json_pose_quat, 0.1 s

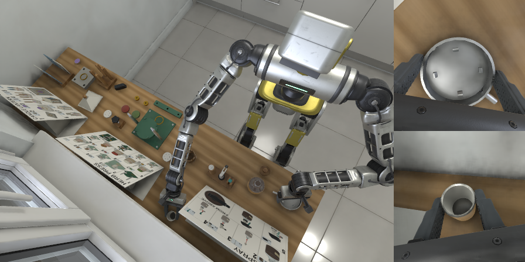R 711 -262 39, 73 18 -65, 24 -97 0, 44. L 400 187 25, 22 13 -97, 52 -86 0, 99. Base. Camera 588 -30 1128, -25 -27 -93, -46 88 -13
{"right": {"position": [0.711, -0.262, 0.039], "rotation": [0.051, -0.903, -0.108, -0.413], "gripper": 0.044}, "left": {"position": [0.400, 0.187, 0.025], "rotation": [0.034, -0.955, -0.267, -0.122], "gripper": 0.099}, "base": [0.000, 0.000, 0.000]}

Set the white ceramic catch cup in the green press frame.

{"right": {"position": [0.707, -0.265, 0.041], "gripper": 0.039}, "left": {"position": [0.400, 0.187, 0.031], "gripper": 0.093}}
